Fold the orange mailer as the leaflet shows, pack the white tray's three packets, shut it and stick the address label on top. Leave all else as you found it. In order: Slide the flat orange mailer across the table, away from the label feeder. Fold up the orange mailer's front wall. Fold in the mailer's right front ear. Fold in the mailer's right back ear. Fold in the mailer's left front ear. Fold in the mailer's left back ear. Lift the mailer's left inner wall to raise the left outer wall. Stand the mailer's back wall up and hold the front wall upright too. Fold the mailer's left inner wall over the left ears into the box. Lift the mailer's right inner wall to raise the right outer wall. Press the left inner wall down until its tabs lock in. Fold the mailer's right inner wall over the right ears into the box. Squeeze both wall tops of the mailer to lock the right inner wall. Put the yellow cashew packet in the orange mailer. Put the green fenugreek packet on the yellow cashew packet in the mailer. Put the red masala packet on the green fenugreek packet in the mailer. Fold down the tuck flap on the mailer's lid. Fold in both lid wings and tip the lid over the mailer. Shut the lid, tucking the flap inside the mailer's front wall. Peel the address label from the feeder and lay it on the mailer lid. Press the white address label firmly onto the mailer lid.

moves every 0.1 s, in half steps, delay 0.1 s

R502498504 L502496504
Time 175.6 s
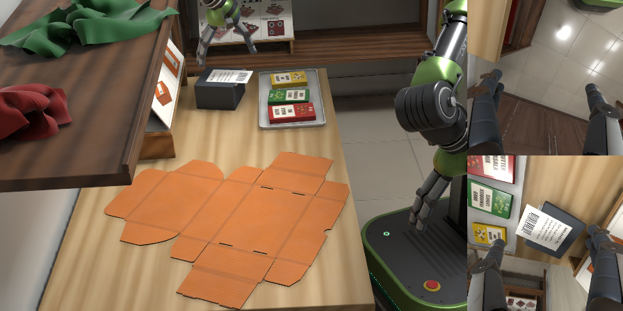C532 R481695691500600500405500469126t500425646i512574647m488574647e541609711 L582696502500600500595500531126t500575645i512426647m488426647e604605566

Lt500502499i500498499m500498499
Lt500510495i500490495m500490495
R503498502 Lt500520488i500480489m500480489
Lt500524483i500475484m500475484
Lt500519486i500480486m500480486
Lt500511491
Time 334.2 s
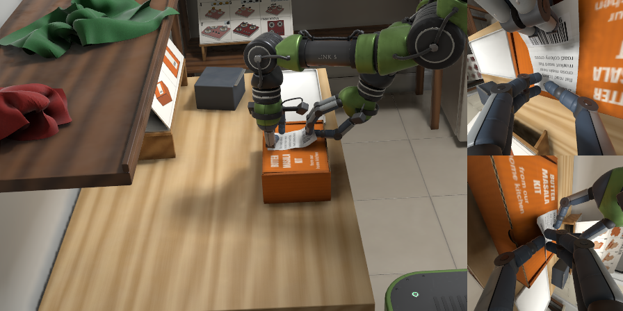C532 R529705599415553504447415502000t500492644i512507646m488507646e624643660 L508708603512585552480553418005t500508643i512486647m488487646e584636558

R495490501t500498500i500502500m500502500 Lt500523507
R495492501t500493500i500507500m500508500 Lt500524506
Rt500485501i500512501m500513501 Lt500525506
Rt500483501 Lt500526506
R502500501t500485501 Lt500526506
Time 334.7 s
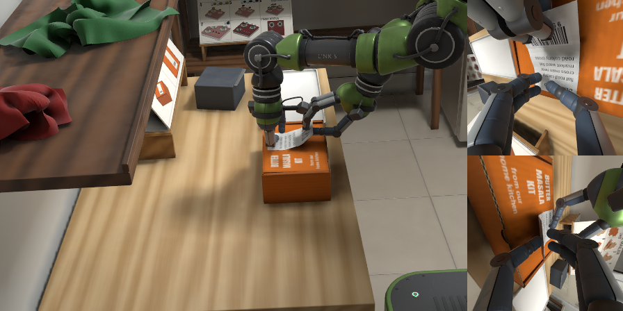C532 R528703599415553504447415502016t500482645i512515646m488516646e623643660 L508708603512585552480553418007t500510644i512486647m488487646e584636558

R507500500t500490500i500504500m500503500 Lt500527506
R512500500 Lt500528506
R513500498t500498500
R517498499t500501500 Lt500529506
R519498500t500503500 Lt500530506
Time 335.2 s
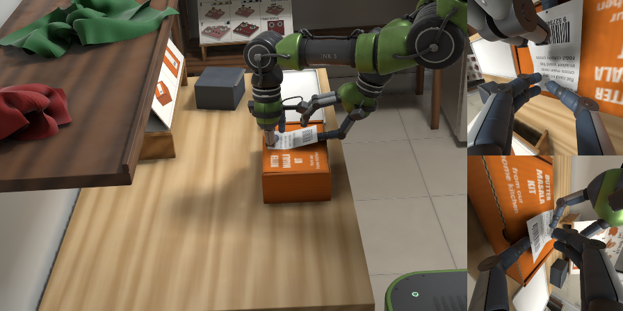C532 R529703599415552504448415502033t500470646i512521647m488521647e624643660 L508708603512585552480553418007t500511644i512486647m488487646e584636558

R522498499t500504500 Lt500531506
R526498499t500504499 Lt500532506
R534498497t500504499 Lt500533506
R541496497
R532494498t500503500 Lt500534506
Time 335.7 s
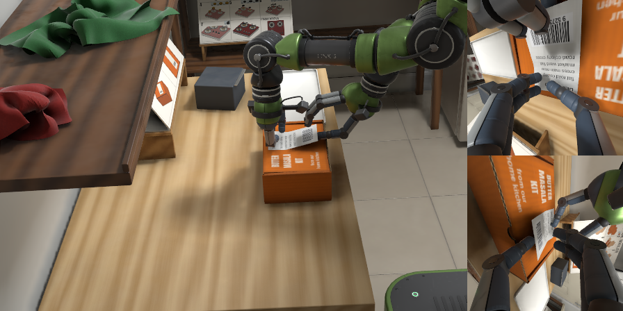C532 R533703599415552504448415502028t500476646i512521647m488521647e626643663 L508708603512585552480553418008t500511644i512486647m488487646e584636558

hold
Rt500501500 Lt500533505
Lt500533505
hold
hold
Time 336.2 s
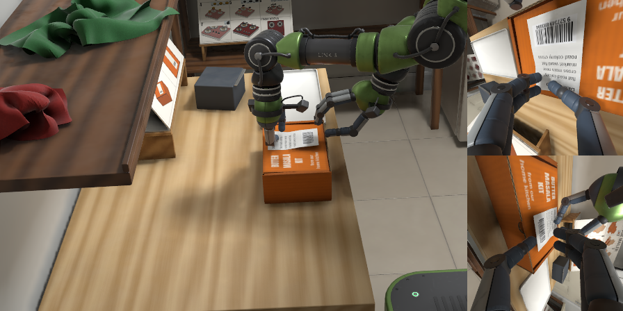C532 R536703599415553504447415502026t500478646i512521647m488521647e626643664 L508707603511585552479553418010t500513645i512486647m488487646e584636558

hold
R496502500 Lt500534505
R494502499
hold
R497502498
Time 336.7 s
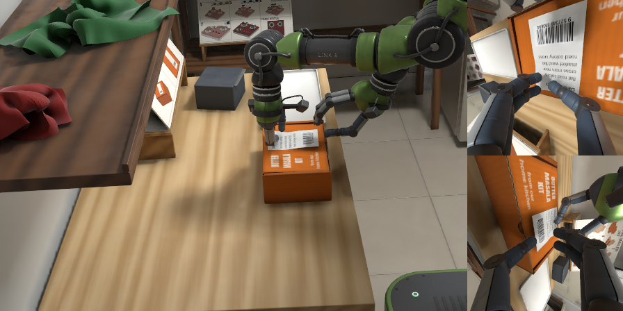C532 R536703599415553504447415502026t500478645i512521647m488521647e626643664 L508707603511585552479553418010t500513645i512486647m488487646e584636558

hold
hold
hold
R522508499 L503508495
R543516498 L503496495
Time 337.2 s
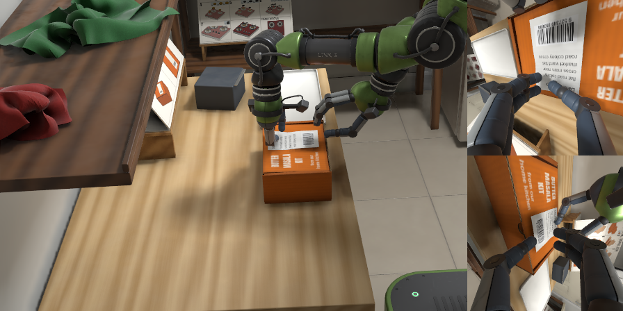C532 R536703599415553504447415502026t500478645i512521647m488521647e626643664 L508707603511585552479553418010t500514645i512486647m488487646e584636558

R552530499 L497484493
R546540497 L494480494
R532550498 L494486494t500522502
R517554499 Lt500513501
R501552498 Lt500505500
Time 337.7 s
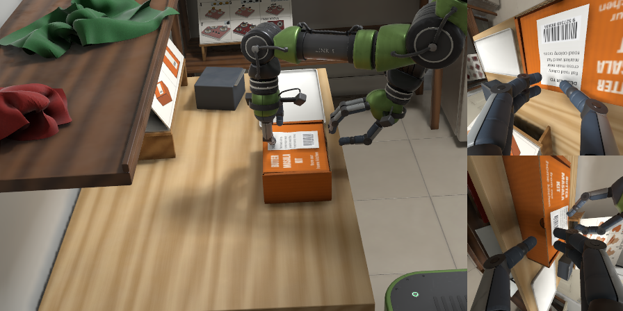C532 R545711599415553504447415502026t500478645i512521647m488521647e627642667 L507703603512585552480553418032t500535650i512486647m488487646e583636558

R491544499 L502502497t500499500
R486538501 Lt500495500
R486532501 Lt500492499
R490522501 Lt500489498
Lt500486497
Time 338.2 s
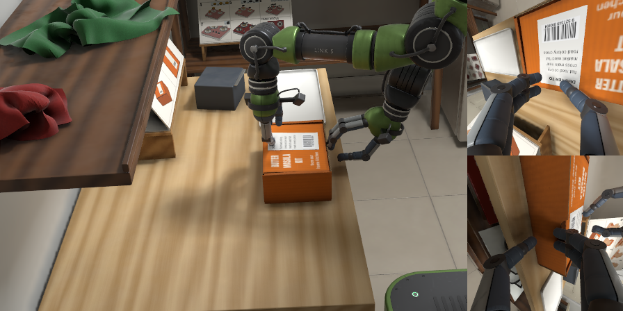C532 R542720599415553504447415502026t500478645i512521647m488521647e625643663 L507703603512585551480553417026t500530649i512486647m488487646e584636558

Lt500487497
hold
hold
Lt500498499
hold
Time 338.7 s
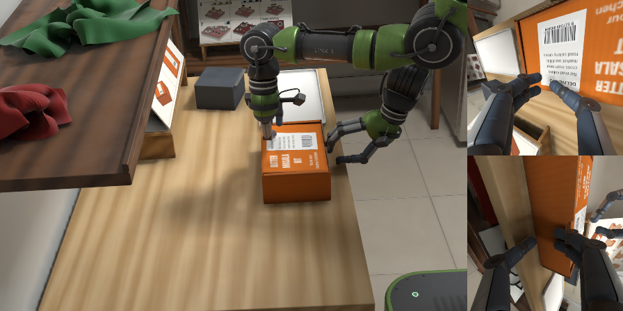C532 R542721599415553504447415502026t500478645i512521646m488521647e625643663 L507703603512585551480553417011t500515645i512486647m488487646e584636558

R503498499
hold
R504498500
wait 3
L500512500
L501526498
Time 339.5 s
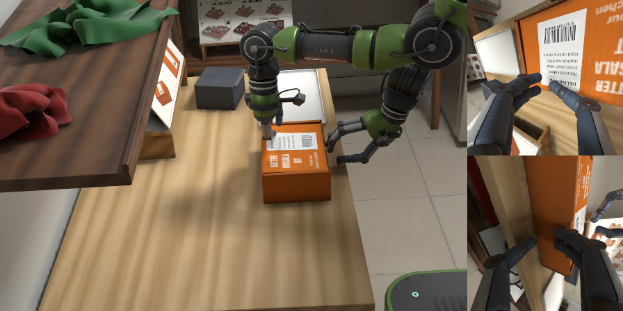C532 R542721599415553504447415502026t500478645i512521647m488521647e625643663 L507704603512585551480553417011t500515645i512486647m488487646e583636558

L507530500500498500500
L517524499500496500500
L532512501497492501500
L546508497496490500500
L555506498496490500500t500504502
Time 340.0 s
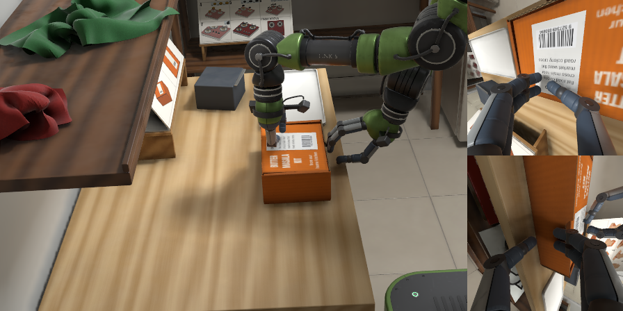C532 R542721599415553504447415502026t500478645i512521647m488521647e625643663 L510708603510586551483552416007t500511644i512486647m488487646e587638557

L555506498496490500500t500505503
L555506498496488500500t500506503
L555504498496488500500t500507503
L555506498496488500500t500508503
L557506499496490500500t500509503
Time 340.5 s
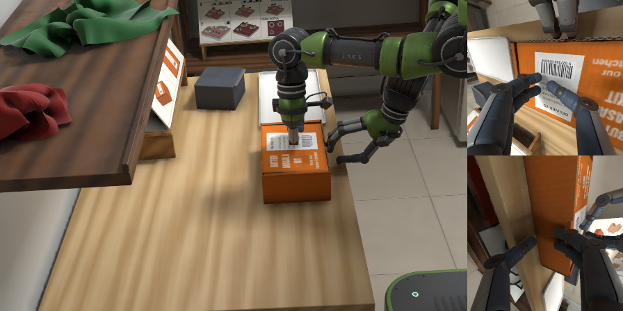C532 R542721599415553504447415502026t500478645i512521647m488521647e625643663 L521708602505587549490549413007t500511645i512486647m488487646e598641554

L558506497497490498500
L555506498497490498500t500510503
L539506498t500510503
Lt500510503
Lt500510503
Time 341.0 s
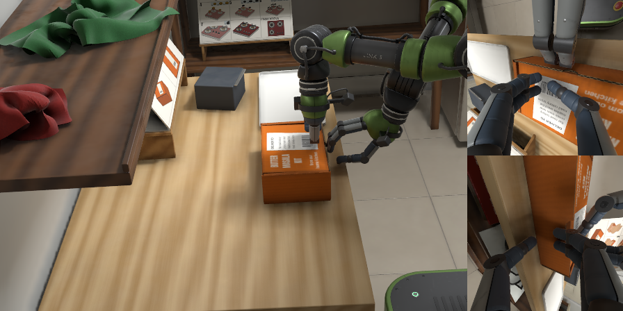C532 R542721599415553504447415502026t500478645i512521647m488521647e625643663 L530708602502588547496547412009t500513645i512486647m488487646e605642551

L507506500t500511503
hold
R504498500 L507502500t500511503
R518492501500498500500 L508484495t500511503
R533482511t500496500i500504500m500504500 L507464488t500516503i500496500m500496501
R537464536499494497500t500495500i500505500m500505500 L504446465496500500500t500514502m500495501
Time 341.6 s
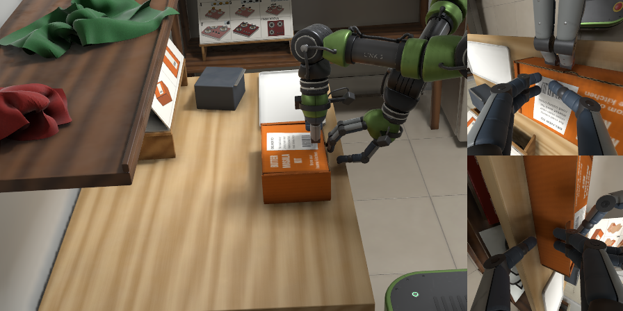C532 R544720599415553503447415501026t500478645i512521647m488521647e626643665 L530707602502588547496547412016t500520647i512486647m488487646e606643551

R534446564500488496500t500496500i500504500m500504500 L503438441493500500500t500501499i500496500m500495500
R528430589500484496500t500493500i500507500m500507500 L502438415490498501500t500498498i500493500m500493500
R525422603500482496500t500496500i500504500m500504500 L503440397487498502500t500496498i500495500m500495500
R522418608500482496500t500493500i500507500m500507500 L503442385486500501500t500503499i500491500m500491500
R518422602500482496500m500505500 L502442383483500501500t500501499i500496500m500496500
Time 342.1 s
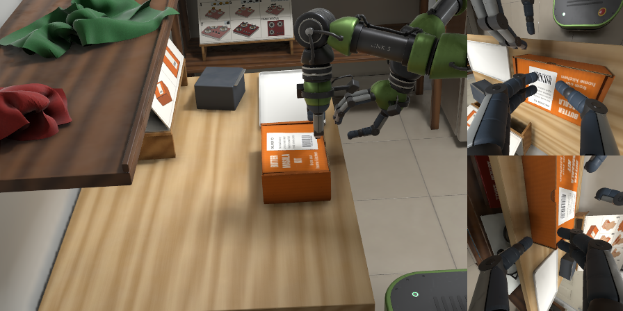C532 R550707616417556494444417496042t500470646i512529647m488528647e644636681 L531694585501591541496541409029t500524646i512479647m488479647e611643547

R513444568 L501442382483500501500t500508500i500490500m500490500
R507472532 L502444387485500502500
R502492508 L502462422t500506500m500494500
L500482461
L500496488496500500500
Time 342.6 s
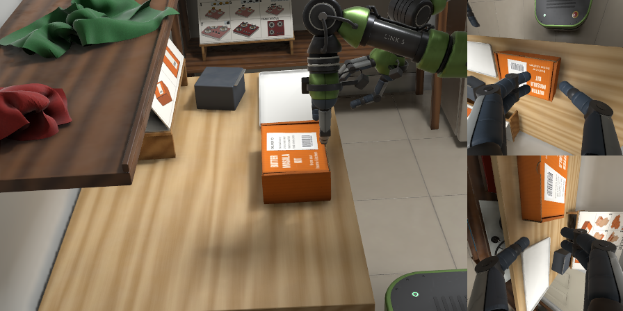C532 R552698627419557489443418492050t500466646i512533647m488533647e655632682 L531683563500595532496532405047t500532646i512468647m488468647e614643546

hold
hold
hold
hold
hold
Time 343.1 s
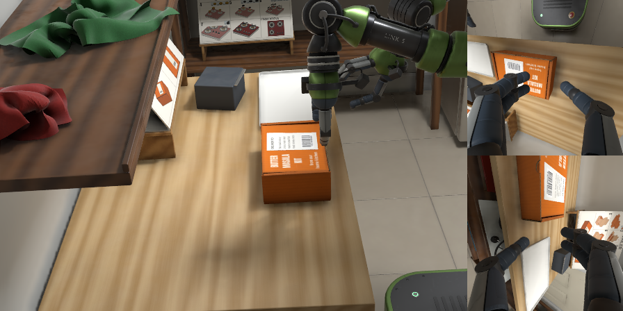C532 R552698627419557489443418492050t500466646i512533647m488533647e655632682 L531682562501595531496531405048t500533646i512468647m488468647e614643546

hold
hold
hold
hold
hold
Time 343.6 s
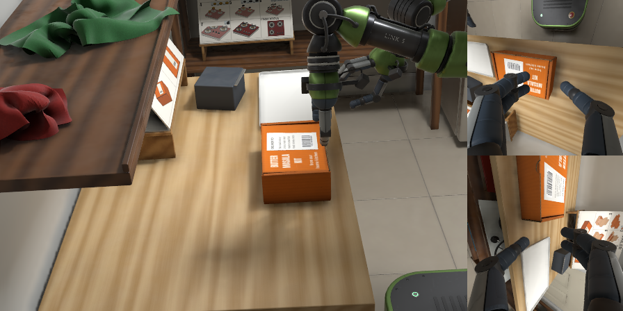C532 R552698627419557489443418492050t500466646i512533647m488533647e655632682 L531682562501595531496531405048t500533646i512468647m488468647e614643546

hold
hold
hold
hold
hold
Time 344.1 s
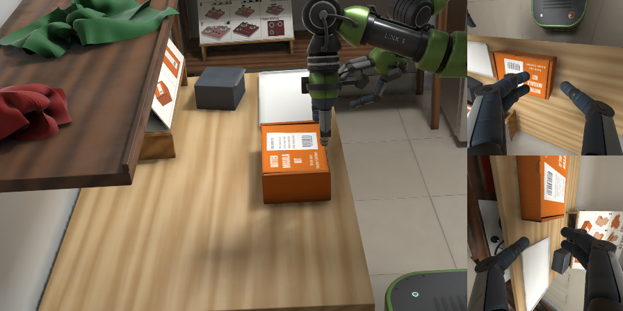C532 R552698627419557489443418492050t500466646i512533647m488533647e655632682 L531682562501595531496531405048t500533646i512468647m488468647e614643546

done
